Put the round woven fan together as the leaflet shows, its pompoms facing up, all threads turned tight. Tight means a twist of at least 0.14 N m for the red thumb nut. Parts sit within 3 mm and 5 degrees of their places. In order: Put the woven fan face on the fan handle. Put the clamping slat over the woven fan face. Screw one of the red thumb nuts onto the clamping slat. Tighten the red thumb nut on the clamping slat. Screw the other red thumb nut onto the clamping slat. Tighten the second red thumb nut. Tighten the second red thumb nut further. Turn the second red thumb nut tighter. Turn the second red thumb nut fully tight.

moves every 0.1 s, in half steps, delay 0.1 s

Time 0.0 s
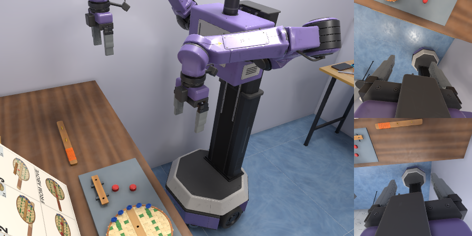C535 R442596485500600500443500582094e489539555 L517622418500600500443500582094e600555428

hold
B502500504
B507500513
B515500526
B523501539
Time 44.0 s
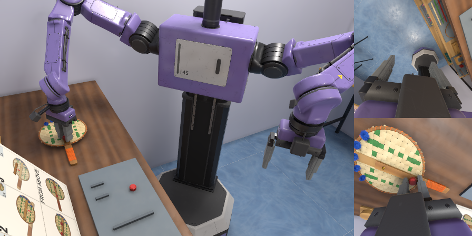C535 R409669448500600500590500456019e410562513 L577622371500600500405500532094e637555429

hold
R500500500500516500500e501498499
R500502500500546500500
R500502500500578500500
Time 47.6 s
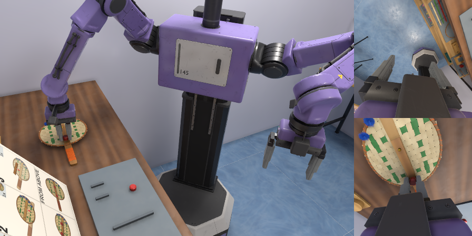C535 R409669448500600499596500530020e455545461 L577622371500600500405500532094e637555429

hold
hold
R501498501500482500500
R501498501500452500500
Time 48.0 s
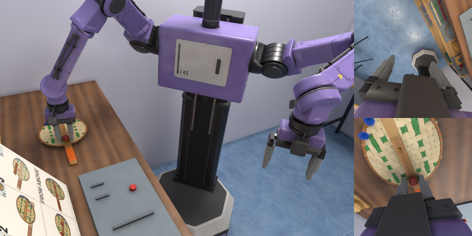C535 R409669448500600500594500533033e454545461 L577622371500600500405500532094e637555429

R500500500500418500500
R500500500500390500500
R497500500500374500500
R500500500500368500500
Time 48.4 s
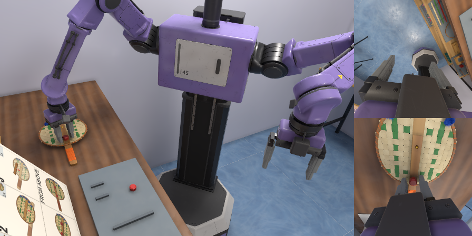C535 R409669448500600500556500583033e449543466 L577622371500600500405500532094e637555429

R500500500500368500500
R500500500500366500500
R500498500500366500500
R500500500500366500500
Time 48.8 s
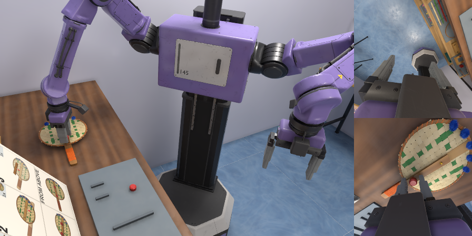C535 R409669448500600500484500599033e444542471 L577622371500600500405500532094e637555429

R500500500500368500500
R501500501500368500500
R500498500500368500500
R500500500500366500500
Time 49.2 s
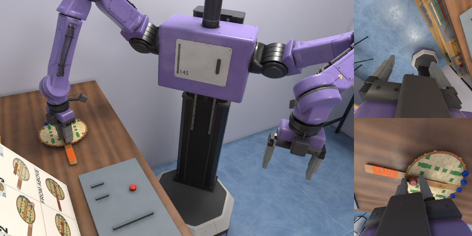C535 R409669448500600500409500542033e435541480 L577622371500600500405500532094e637555429

R500500500500366500500
R500500500500366500500
R500498500500368500500e459516552
R499500501500368500500
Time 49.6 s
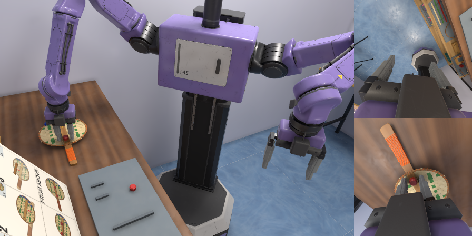C535 R409669448501600500409501458033e427543489 L577622371500600500405500532094e637555429

R500500500500368500500
R500500500500368500500
R500500500499368501500
R500500500499366501500e459538557
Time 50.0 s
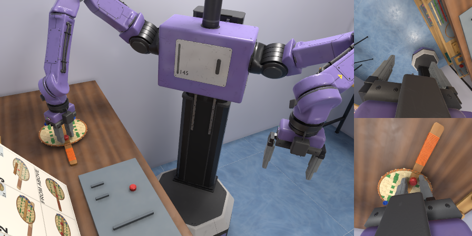C535 R409669448501600500463501407033e421547496 L577622371500600500405500532094e637555429

R500500500500366500500
R500500500500368500500
R500500500500374500500e470546549
R500500500499388501500
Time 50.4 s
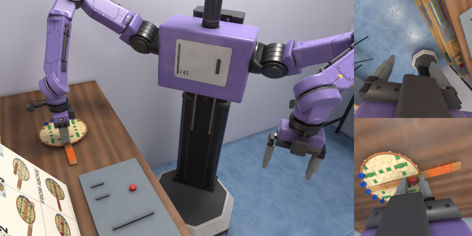C535 R409669448500600500547500411033e414555507 L577622371500600500405500532094e637555429

R500500500500410500500
R500500500500434500500
R500500500500458500500
R500500500500478500500
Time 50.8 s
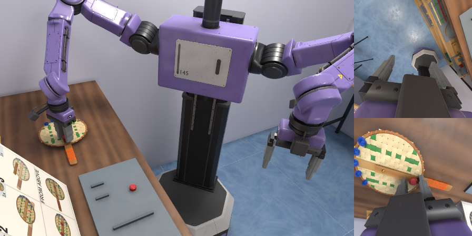C535 R409669448500600500588500452033e410562513 L577622371500600500405500532094e636555429

R501500501500490500467
Re497506506
hold
R500500500
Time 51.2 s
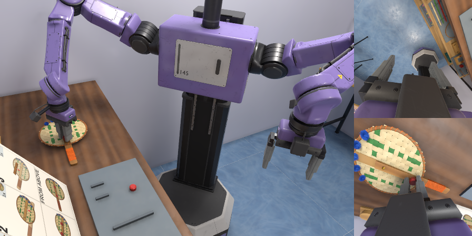C535 R409669448500600500590500456019e409563514 L577622371500600500405500532094e636555429

R500500500500518500500
R500502500500546500500
R500502500500578500500
R500502500500604500500e519464466
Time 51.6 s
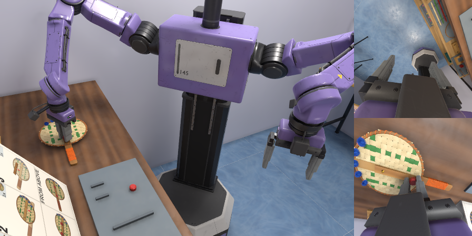C535 R409669448500600500576500435019e411560512 L577622371500600500405500532094e636555429

R500502500500620500500
R500502500500626500500
R500502500500628500500
R500502500501628501500e534462447
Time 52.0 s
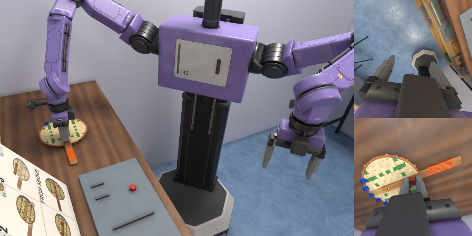C535 R409669448500600499506499400019e416551503 L577622371500600500405500532094e636555429

R500502500503628500500
R500502500501628499500
R500502500500628500500
R500502500501628501500
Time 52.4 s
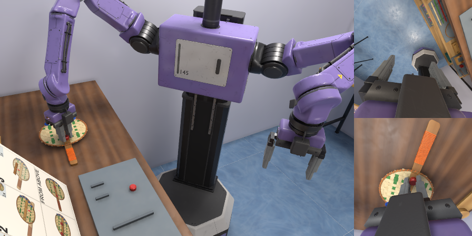C535 R409669448500600500430500428019e423546494 L577622371500600500405500532094e636555429

R500502500501626501500
R499502499501626499500
R497502500500626500500
R497502500500628500500
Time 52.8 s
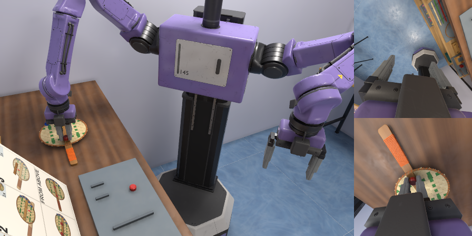C535 R409669448501600500400501492019e429543487 L577622371500600500405500532094e636555429

R499502501500628500500
R500502500500628500500
R500502500500628500500
R500502500500626500500
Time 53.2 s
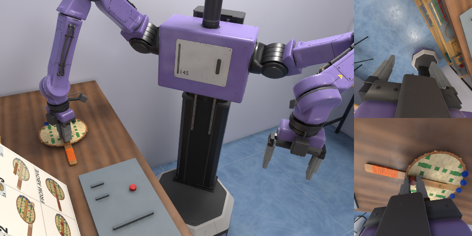C535 R409669448500600500427500568019e436541479 L577622371500600500405500532094e637555429

R500502500501626499500
R500502500501626499500
R500502500500628500500
R499502501500628500500
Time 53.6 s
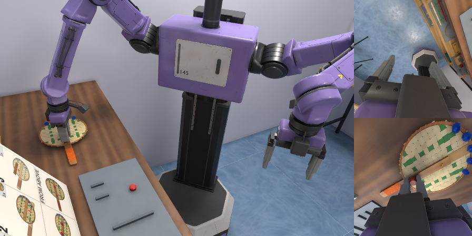C535 R409669448500600500511500599019e445542470 L577622371500600500405500532094e636555429

R499502501500628500500
R499502501500626500500
R500502500500618500500
R500502500500602500500
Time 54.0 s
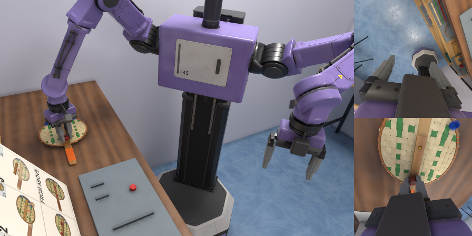C535 R409669448500600499574500567019e450543465 L577622371500600500405500532094e636555429

R500502500500574500500
R500502500500540500500
hold
hold
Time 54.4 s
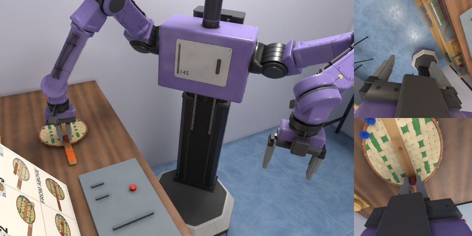C535 R409669448500600499596500530019e454545462 L577622371500600500405500532094e636555429

hold
R500502500501498499514
hold
hold
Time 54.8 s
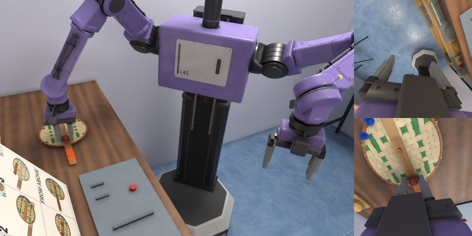C535 R409670448500600500596500530033e454545461 L577622371500600500405500532094e637555429

hold
R501498501500482500500
R501498501500452500500
R500500500500418500500
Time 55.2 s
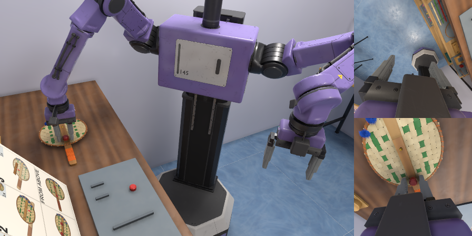C535 R409669448500600500591500541033e453545462 L577622371500600500405500532094e637555429

R500500500500390500500
R500500500500374500500
R500500500500366500500
R500500500500366500500
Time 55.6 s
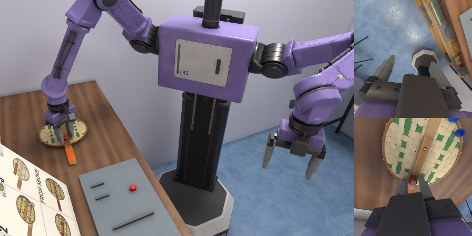C535 R409669448500600500537500593033e447543468 L577622371500600500405500532094e637555429

R500500500500366500500
R500498500500366500500
R500498500500366500500
R500500500500368500500
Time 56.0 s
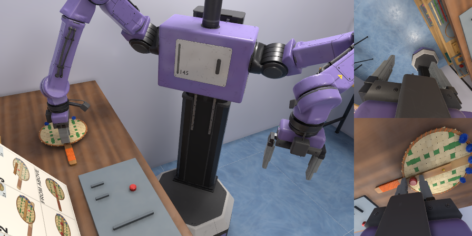C535 R409669448500600500453500588033e440541475 L577622371500600500405500532094e637555429

R500500500500368500500
R500500500500366500500
R500500500500366500500
R500500500500366500500
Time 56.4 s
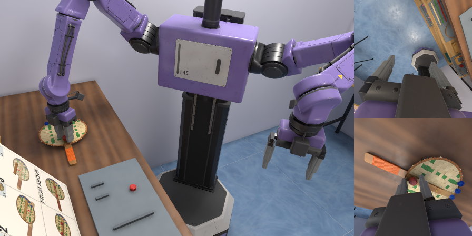C535 R409669448500600500402500521033e433542482 L577622371500600500405500532094e637555429

R500500500500368500500
R500498500500368500500
R500500500500368500500
R500500500500366500500
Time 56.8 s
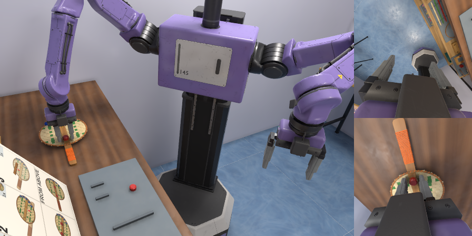C535 R409669448500600500415500448033e427544489 L577622371500600500405500532094e637555429

R499500501500366500500e456532557
R500500500500366500500
R500500500500368500500
R500500500499368501500e461542554
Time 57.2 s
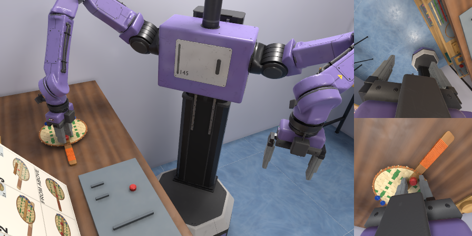C535 R409669448500600501496501400033e417551502 L577622371500600500405500532094e637555429

R500500500499368501500
R501500501500374500500
R500500500500386500500e474544542
R500500500500408500500
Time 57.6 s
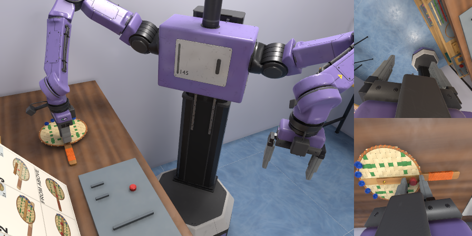C535 R409669448500600500563500423033e412557509 L577622371500600500405500532094e637555429

R500500500500434500500
R500500500500460500500
R500500500500478500500
R500500500500490500467
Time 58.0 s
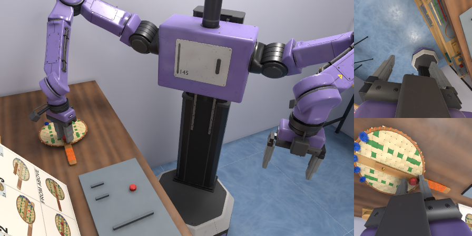C535 R409669448500600500589500454033e409562514 L577622371500600500405500532094e637555429

hold
hold
hold
R500500500500516500500
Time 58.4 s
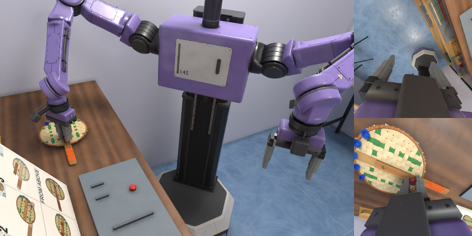C535 R409669448500600500590500456019e409563514 L577622371500600500405500532094e637555429

R500500500500546500500e507488490
R500502500500578500500
R500502500500606500500
R501502501500620500500
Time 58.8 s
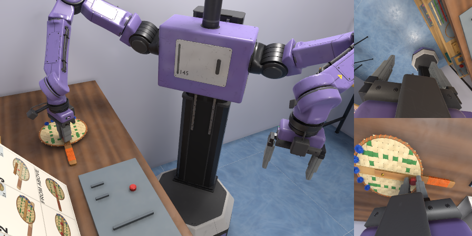C535 R409669448500600500571500429019e410560512 L577622371500600500405500532094e636555429

R501502501500626500500e529456453
R500502500500628500500
R500502500501628499500
R500502500503628500500
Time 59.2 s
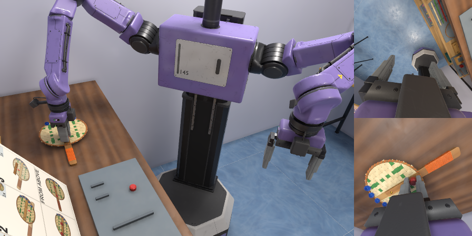C535 R409669448500600499497499400019e416552504 L577622371500600500405500532094e636555429

R500502500503628500500
R500502500501628501500
R500502500500628500500e539478451
R499502501500628500500
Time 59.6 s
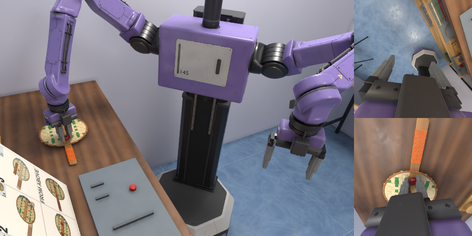C535 R409669448500600500418500443019e425544491 L577622371500600500405500532094e636555429

R499502501501628499500
R499502501503626500500
R500502500501626501500
R500502500501628501500
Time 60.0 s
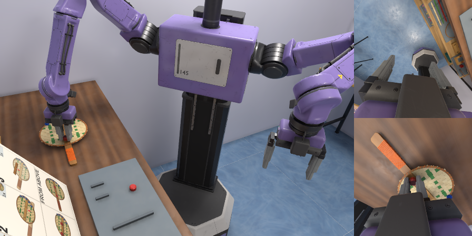C535 R409669448500600500403500522019e433542483 L577622371500600500405500532094e637555429

R500502500500628500500
R500502500500628500500
R499502501500626500500
R499502501500628500500
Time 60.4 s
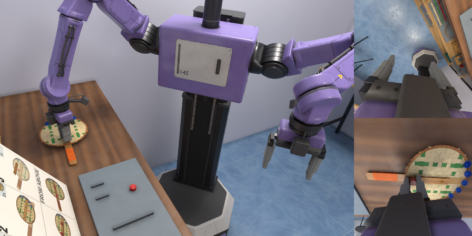C535 R409669448500600500442500582019e438541477 L577622371500600500405500532094e636555429

R499502501500628500500
R500502500500628500500
R500502500500626500500
R500502500500626500500
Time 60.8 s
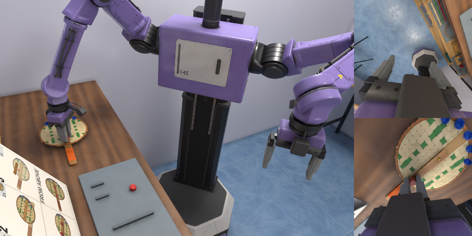C535 R409669448500600500531500595019e446542469 L577622371500600500405500532094e636555429

R500502500500626500500
R499502499500618500500
R500502500500604500500
R500502500500574500500
